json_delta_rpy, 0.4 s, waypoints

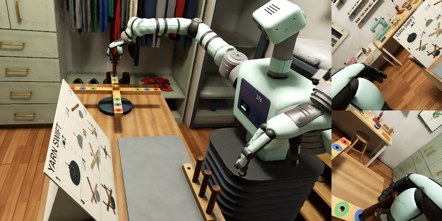R 552 -529 184, 1 -1 -100, 94 -34 1, 11, tips 13 26 104, 20 50 106, 5 51 105. L 381 431 371, 0 0 -100, -100 0 0, 81, tips 13 10 103, 18 -89 104, 3 -90 105. Base. Camera 647 684 626, -27 -83 -50, -96 24 13

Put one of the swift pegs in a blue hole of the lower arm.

{"right": {"position": {"x": 0.2, "y": -0.1, "z": -11.0}, "rotation": {"roll": 0.4, "pitch": 0.0, "yaw": 0.0}, "grip": 0.00, "thumb": {"thumb_x": 0.3, "thumb_y": 7.5, "thumb_z": -2.1}, "index": {"index_x": -0.9, "index_y": -3.9, "index_z": -1.1}, "middle": {"middle_x": -0.4, "middle_y": -4.0, "middle_z": -1.7}}, "left": {"position": {"x": -0.1, "y": -0.2, "z": 0.1}}}
